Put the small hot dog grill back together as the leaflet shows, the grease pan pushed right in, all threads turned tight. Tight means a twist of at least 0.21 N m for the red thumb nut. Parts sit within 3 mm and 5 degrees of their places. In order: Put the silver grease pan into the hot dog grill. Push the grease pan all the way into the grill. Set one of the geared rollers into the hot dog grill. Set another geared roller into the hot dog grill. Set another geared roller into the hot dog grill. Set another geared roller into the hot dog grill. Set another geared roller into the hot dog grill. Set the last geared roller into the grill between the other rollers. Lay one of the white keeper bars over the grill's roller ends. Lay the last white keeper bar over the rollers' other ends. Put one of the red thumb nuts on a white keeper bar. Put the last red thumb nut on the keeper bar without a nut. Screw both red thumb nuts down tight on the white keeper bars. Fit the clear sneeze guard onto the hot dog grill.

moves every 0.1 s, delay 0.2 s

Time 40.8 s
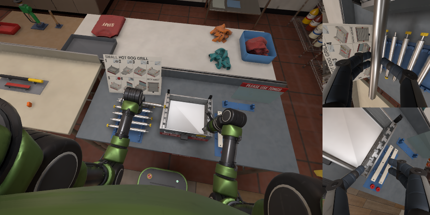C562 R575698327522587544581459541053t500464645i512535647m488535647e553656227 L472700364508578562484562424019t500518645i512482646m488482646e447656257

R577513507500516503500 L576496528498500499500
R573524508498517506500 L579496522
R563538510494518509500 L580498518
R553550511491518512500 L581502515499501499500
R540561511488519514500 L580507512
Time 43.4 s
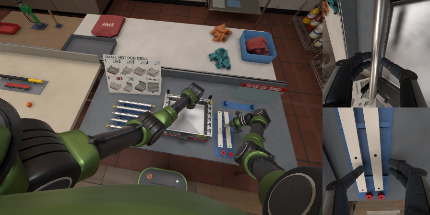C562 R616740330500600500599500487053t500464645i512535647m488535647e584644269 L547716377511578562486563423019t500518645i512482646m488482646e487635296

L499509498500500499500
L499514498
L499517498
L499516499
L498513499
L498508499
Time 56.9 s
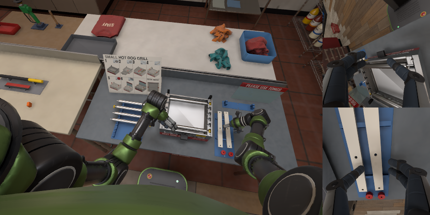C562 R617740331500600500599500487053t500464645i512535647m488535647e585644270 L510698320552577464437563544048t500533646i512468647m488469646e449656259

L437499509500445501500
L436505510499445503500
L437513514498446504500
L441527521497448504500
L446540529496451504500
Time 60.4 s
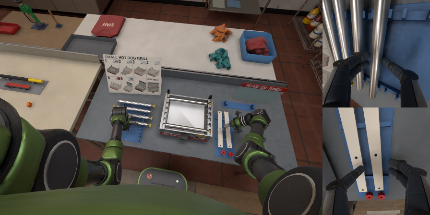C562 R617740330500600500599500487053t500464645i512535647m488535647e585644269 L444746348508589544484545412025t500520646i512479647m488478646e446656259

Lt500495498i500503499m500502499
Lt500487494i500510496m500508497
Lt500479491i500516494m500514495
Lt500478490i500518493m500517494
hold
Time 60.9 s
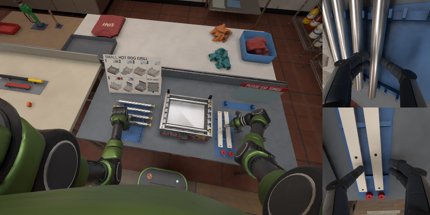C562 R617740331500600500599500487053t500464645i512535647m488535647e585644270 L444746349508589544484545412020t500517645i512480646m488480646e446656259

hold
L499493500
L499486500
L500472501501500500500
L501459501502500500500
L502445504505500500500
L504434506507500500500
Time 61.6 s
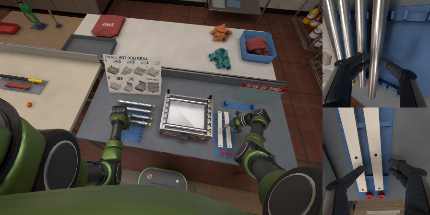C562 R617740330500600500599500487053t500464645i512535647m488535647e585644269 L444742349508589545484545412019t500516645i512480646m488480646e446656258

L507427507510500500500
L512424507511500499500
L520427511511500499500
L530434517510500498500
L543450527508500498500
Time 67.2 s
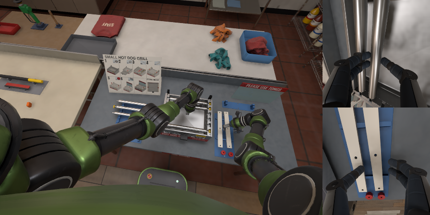C562 R616740330500600500599500487053t500464645i512535647m488535647e584644269 L545723367507591542484542411022t500519645i512480646m488480646e490629301

L464458504505500496500t500513500i500490500m500490500
L448462513507500495500m500493500
L436466516509499495500
L429469515509499496500m500498500
L425472512509499497500
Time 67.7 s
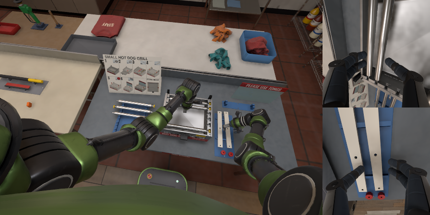C562 R616740330500600500599500487053t500464645i512535647m488535647e584644269 L537709367510589545485546412044t500531645i512470646m488470646e478641292

L423476509509499498500
L422482507509499499500
L421487505508499499500
L421493501507500501500
L421499496505500502500
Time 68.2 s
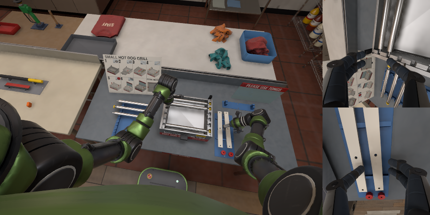C562 R617740330500600500599500487053t500464645i512535647m488535647e584644269 L511699373514583555489556418047t500533645i512468646m488468646e462650282

L423509492
L425518489501499503500
L429530487499499503500
L435539487497499504500
L441549486495499504500
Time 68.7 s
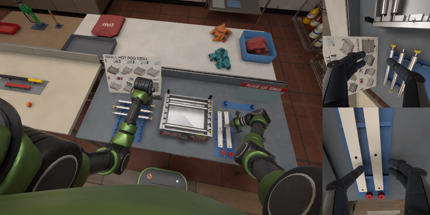C562 R617740330500600500599500487053t500464645i512535647m488535647e584644269 L481700373513579560488561422047t500533645i512468646m488468646e451654271

L447555485493500504500
L452558481492500503500
L455559478491500502500
L459556474492500502500
L464551473492500501500
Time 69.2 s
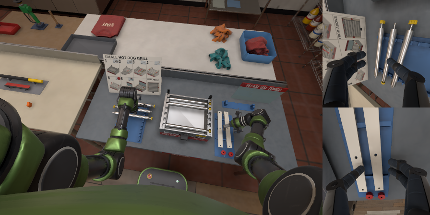C562 R617740330500600500599500487053t500464645i512535647m488535647e585644269 L459718368509583554486555418047t500533645i512468646m488468646e447655266

L472541475494500501500
L480530480495500501500
L488518487
L493509493
hold
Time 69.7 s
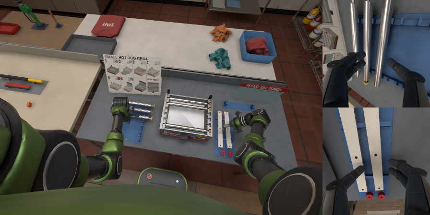C562 R617740330500600500599500487053t500464645i512535647m488535647e585644269 L446736359508588546485547413047t500533645i512468646m488468646e446655265

hold
hold
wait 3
L501500499
hold
hold
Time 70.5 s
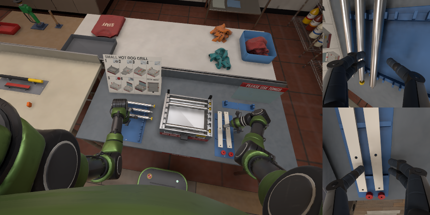C562 R617740330500600500599500487053t500464645i512535647m488535647e585644269 L444739357508589545484545412047t500533645i512468646m488468646e446655265

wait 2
L501503502t500495500i500505500m500504500
L502508505
L503513508i500505500m500504500
L503516509t500496500i500505500m500504500
L502516508t500496500i500505500m500504500
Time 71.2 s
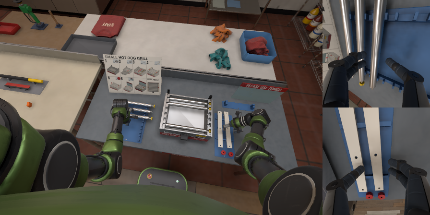C562 R617740330500600500599500487053t500464645i512535647m488535647e585644269 L445740358508589545484546412041t500529645i512471646m488471646e446655266

L502514507t500496500i500505500m500504500
L501510504t500496500i500505500m500504500
Lt500496500i500504500m500504500
Lt500496500i500505500m500504500
Lt500496500i500504500m500504500
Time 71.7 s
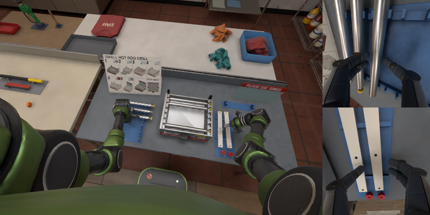C562 R617740330500600500599500487053t500464645i512535647m488535647e585644269 L446745361508589545484545412029t500524645i512478646m488476646e446654272

Lt500496500i500505500m500504500
Lt500501500i500499500m500504500
Lt500499500i500501499m500499500
Lt500491497i500508497m500505498
Lt500482493i500514495m500511496
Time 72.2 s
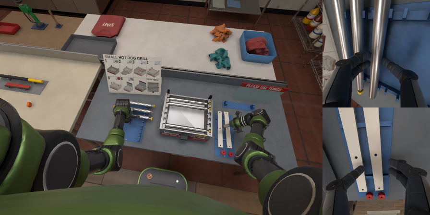C562 R617740330500600500599500487053t500464645i512535647m488535647e585644269 L446746361508589545484546412022t500520646i512481647m488481646e446654272

Lt500478490i500518493m500516494
L499498499i500518493m500516494
L499492499
L499485499t500481492i500519493
L500471500
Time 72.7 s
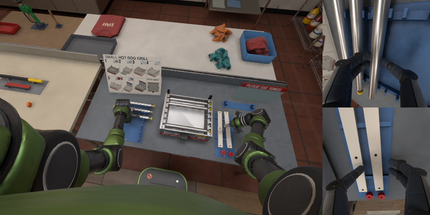C562 R617740330500600500599500487053t500464645i512535647m488535647e585644269 L446746361508589545484545412019t500517644i512482646m488481646e446654272

L501457501502500500500
L503441504505500499500
L506431506508500499500
L510424506510500499500
L515422504512499499500
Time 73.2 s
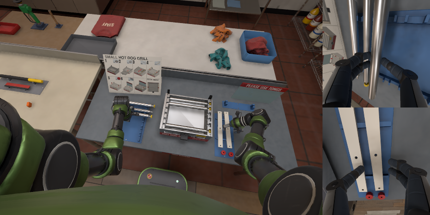C562 R617740330500600500599500487053t500464645i512535647m488535647e585644269 L446737362508589545484546413019t500517644i512482646m488481646e446655268

L526425505512499498500
L538433507510500498500
L553448514507500497500
L564465518504500497500
L573481520502500496500
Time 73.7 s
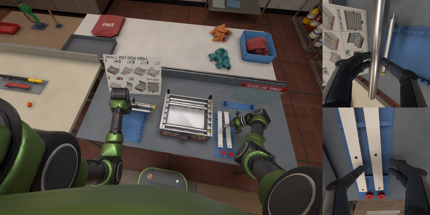C562 R617740330500600500599500487053t500464645i512535647m488535647e585644269 L453707365509581558486559420019t500518644i512482646m488481646e447656260

L578492517499501496500
L581497512498501496500
L582499506497501497500
L582498500496501497500
L582498495496501498500
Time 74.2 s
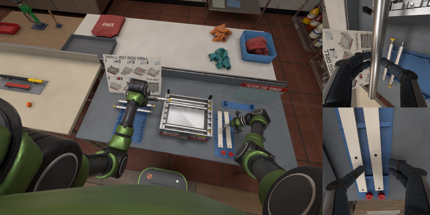C562 R617740330500600500599500487053t500464645i512535647m488535647e585644269 L480698371512579560488561422019t500518644i512482646m488481646e451654269

L582497489496501498500
L581497483496500499500
L580497478495500499500
L578499474494500500500
L575506472492501502500
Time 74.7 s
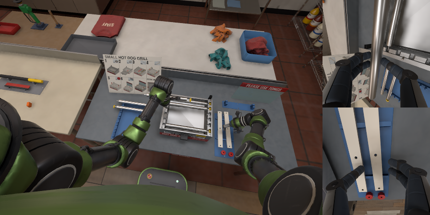C562 R617740330500600500599500487053t500464645i512535647m488535647e584644269 L512698370514582556489557419019t500518644i512482646m488481646e461651279

L569516473490501504500
L553531479490501506500
L534543485491501506500
L517544491493501504500
L506537495
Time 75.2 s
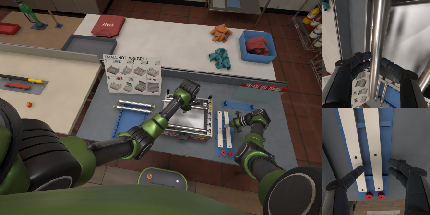C562 R616740330500600500599500487053t500464645i512535647m488535647e584644269 L539702360510588547487548413019t500517644i512482646m488481646e476645286

L500523497
L499512498
hold
hold
hold
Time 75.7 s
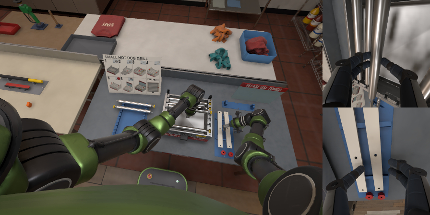C562 R616740330500600500599500487053t500464645i512535647m488535647e584644269 L544716358507591541484542411019t500517644i512482646m488481646e482640290

Lm500517494
L498499499
L498503499
L498508498
L499514498
L499517498
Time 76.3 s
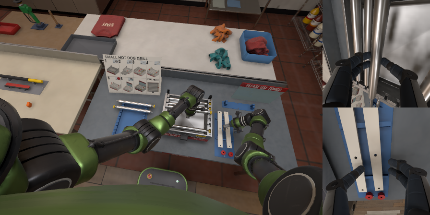C562 R616740330500600500599500487053t500464645i512535647m488535647e584644269 L544717358508591541484542411019t500518644i512482646m488482646e482640290

L499516499
L499513499
L499508499
hold
hold
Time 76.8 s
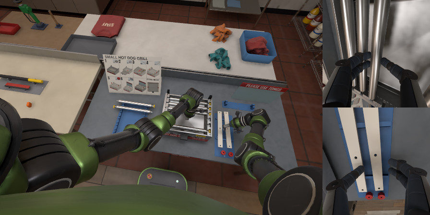C562 R616740330500600500599500487053t500464645i512535647m488535647e584644269 L544723358508591541484542411019t500518644i512482646m488482646e484639292

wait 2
Lt500491497i500510497m500509497
L499496498t500501500i500501500m500501500
L498486495500499500500t500501500i500499500m500499500
L496475492t500502500i500497500m500497500
L488462494502500499500t500502500i500496500m500496500
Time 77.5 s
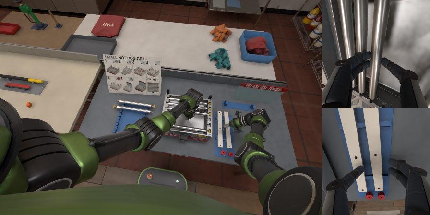C562 R616740330500600500599500487053t500464645i512535647m488535647e584644269 L544724358508591541484542411020t500519645i512482647m488482646e484639292

L477456500503500497500t500508500i500491500m500492500
L461456512506500496500t500511500i500489500m500489500
L447460523508499495500
L436465528509499495500t500506501
L429469529510499496500
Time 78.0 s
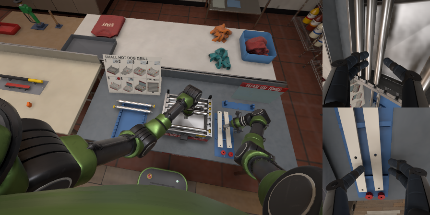C562 R616740330500600500599500487053t500464645i512535647m488535647e584644269 L539711358509589544486545412037t500527645i512473647m488473646e477644286

L425473527510499497500
L422477525510499498500
L420484522509499499500
L419491519507500500500
L418501514505500502500
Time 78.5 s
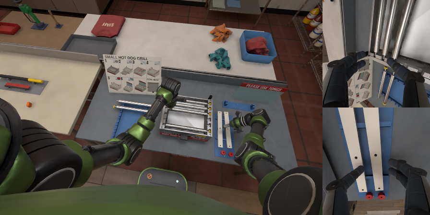C562 R616740330500600500599500487053t500464645i512535647m488535647e584644269 L514699369514583554489556418048t500533646i512468647m488468646e462651280

L419510510503500503500
L422523507501499504500
L426534505499499504500
L433546503496499504500
L439555501494500504500
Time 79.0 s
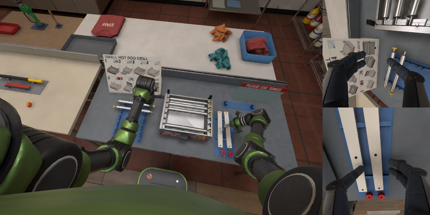C562 R617740330500600500599500487053t500464645i512535647m488535647e584644269 L484700375513579559489561421048t500533646i512468647m488468646e453653274

L444560497492500504500
L448563492492500504500
L452561486491500503500
L456557482491500502500
L465546482493500501500
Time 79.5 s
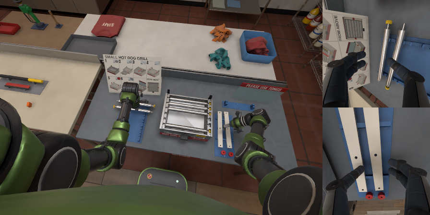C562 R617740330500600500599500487053t500464645i512535647m488535647e585644269 L460720376509584553486554417048t500533646i512468647m488468646e449653276

L474534485495501500500
L484521489497500500500
hold
hold
hold
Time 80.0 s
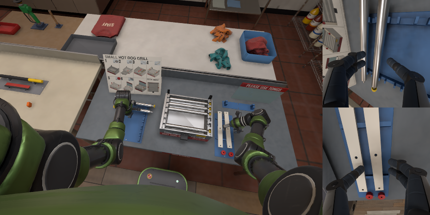C562 R617740330500600500599500487053t500464645i512535647m488535647e585644269 L448738370508589545485546413048t500533646i512468647m488468646e446653278

hold
hold
L501503502t500494500i500505500m500505501
L502507505
L503512508t500494500i500505500m500505500
L503516509t500494500i500505500m500506500
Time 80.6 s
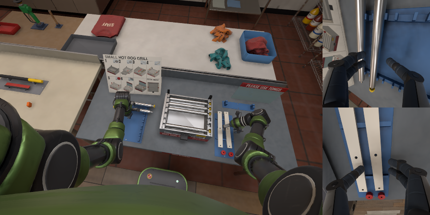C562 R617740330500600500599500487053t500464645i512535647m488535647e585644269 L447739370508589545485546412043t500530646i512470647m488470647e446652279

L502516509t500494500i500505500m500506500
L501514507t500494500i500505500m500506500
L500509504t500494500i500505500m500506500
Lt500494500i500505500m500506500
Lt500499500i500505500m500506500
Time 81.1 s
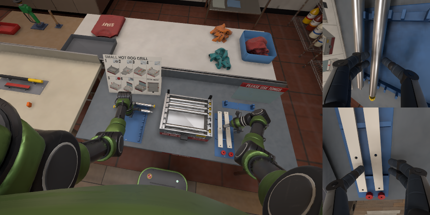C562 R617740330500600500599500487053t500464645i512535647m488535647e585644269 L448745374508589545485546412026t500521646i512478647m488479647e446650285

Li500502500m500501500
Lt500490496i500506498m500507497
Lt500481492i500512495m500513494
Lt500476488i500517493m500519492
Lt500477490
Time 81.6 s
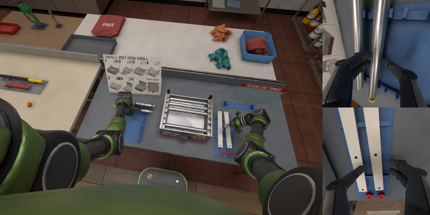C562 R617740330500600500599500487053t500464645i512535647m488535647e585644269 L448746374508589545485546412020t500518645i512481647m488481647e446650287

Lt500478490
hold
L500498499t500479491
L500493499
L500485499500501500500
L500470500500503500500
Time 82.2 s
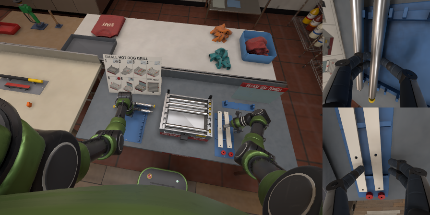C562 R617740330500600500599500487053t500464645i512535647m488535647e585644269 L448746374508589545485546412019t500517645i512481646m488481647e446650287

L502456502501508499500
L506446507502519497500
L509442510504531495500
L511441509505541495500
L511441506505546495500
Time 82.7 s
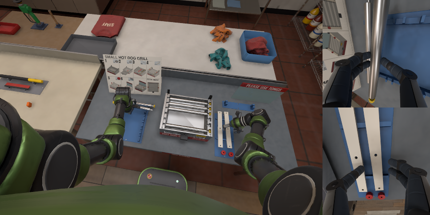C562 R617740330500600500599500487053t500464645i512535647m488535647e585644269 L449733375514588544476547415019t500517645i512481646m488481647e446651282

L512443500504548496500
L514446494503549498500
L526453491503549499500
L541461489503549499500
L558473490503545499500
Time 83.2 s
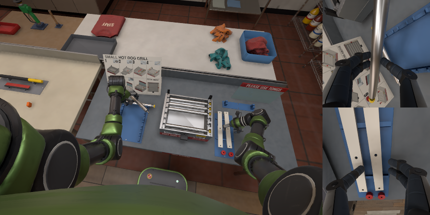C562 R617740330500600500599500487053t500464645i512535647m488535647e585644269 L455711376543585531436553445019t500517645i512481646m488481647e445651282

L571483490503541499500
L578492487503537499500
L581496484502535499500
L581498479502534499500
L581498476502533499500
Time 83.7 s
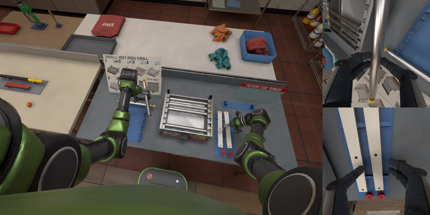C562 R617740330500600500599500487053t500464645i512535647m488535647e584644269 L478703372554584506417555490019t500517645i512481646m488481647e450651284

L579499471502532499500
L577499467502532499500
L575498463503532500500
L574498459503533500500
L571499455503535500500
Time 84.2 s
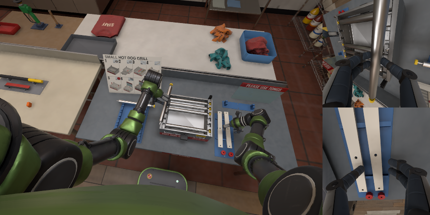C562 R617740330500600500599500487053t500464645i512535647m488535647e584644269 L509703362553584484421555527019t500517645i512481646m488481647e459649285

L566500452503538501500
L556501456503542501500
L544502462504546501500i500518493
L530504473504548501500
L518505482504549502500
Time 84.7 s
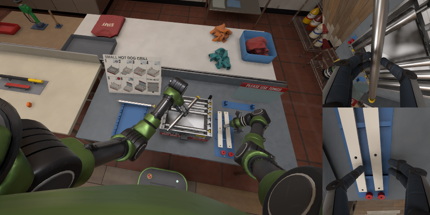C562 R616740330500600500599500487053t500464645i512535647m488535647e584644269 L534703345538585465443552564019t500517645i512481646m488481647e469648284

L510505491505548503500
L505507496506547504500
L503514500506544504500
L502522502506538504500
L501527502504527503500
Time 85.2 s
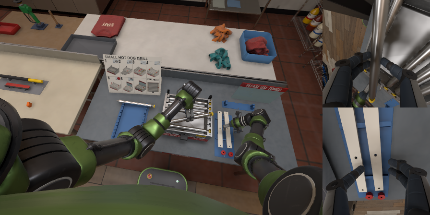C562 R616740330500600500599500487053t500464645i512535647m488535647e584644269 L540706339508589454491546588018t500517645i512481646m488481647e476645286

L500528501
L499520500
hold
hold
hold
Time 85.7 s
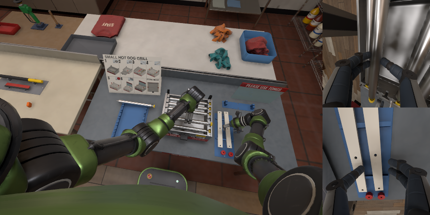C562 R616740330500600500599500487053t500464645i512535647m488535647e584644269 L540715339492590458516543589018t500517645i512481646m488481647e481642287

hold
Lt500480492
L499500499
L499504500
L498509500
L498514500
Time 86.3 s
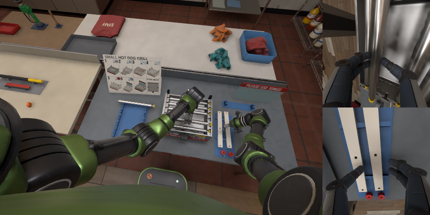C562 R616740330500600500599500487053t500464645i512535647m488535647e584644269 L540716339492591458516543589019t500517645i512482646m488482647e481642287

L498517500
L498516500
L498513500
L499508500
L499504499
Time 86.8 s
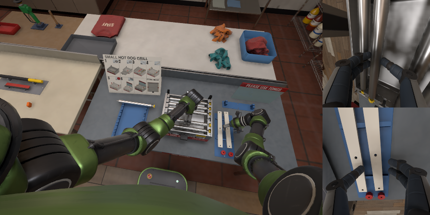C562 R616740330500600500599500487053t500464645i512535647m488535647e584644269 L540721340492590458516543589019t500517645i512482646m488482647e482641288

hold
hold
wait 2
Lt500485495i500514495m500514495
L499497500t500495498i500505498m500505498
L499487504t500501500i500499500m500499500
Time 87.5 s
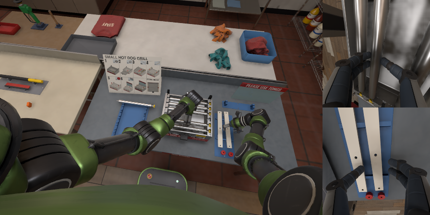C562 R616740330500600500599500487053t500464645i512535647m488535647e584644269 L540724340493591458516542589019t500517645i512482646m488482647e482641289

L499475508500498499500t500502500i500498500m500498500
L496463514499492498500t500502500i500497500m500497500
L491459518498483498500t500507500i500493500m500493500
L484464521496470497500t500513500i500489500m500488500
L478471524494458496500
